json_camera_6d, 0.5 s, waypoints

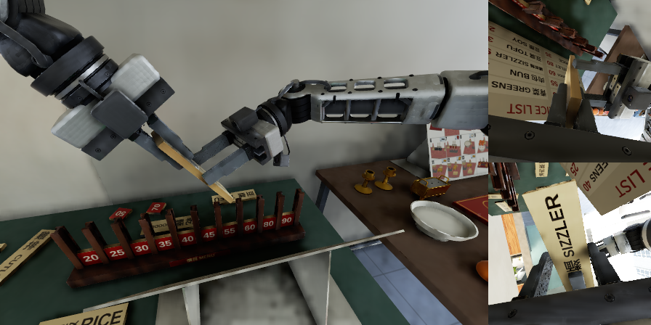R -65 8 306, -79 57 -23, 53 44 -72, 49. L -94 -9 274, 47 56 68, 70 -71 9, 10. Base. Camera 498, 0 -86 -51
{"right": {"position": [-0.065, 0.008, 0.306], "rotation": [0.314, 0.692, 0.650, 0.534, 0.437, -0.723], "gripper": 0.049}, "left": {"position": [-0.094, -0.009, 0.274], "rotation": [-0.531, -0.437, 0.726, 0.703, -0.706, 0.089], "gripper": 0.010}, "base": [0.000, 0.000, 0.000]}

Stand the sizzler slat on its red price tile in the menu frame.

{"right": {"position": [-0.065, 0.007, 0.306], "rotation": [0.316, 0.692, 0.649, 0.532, 0.437, -0.725], "gripper": 0.072}, "left": {"position": [-0.094, -0.009, 0.274], "rotation": [-0.532, -0.436, 0.726, 0.704, -0.704, 0.092], "gripper": 0.000}, "base": [0.000, 0.000, 0.000]}
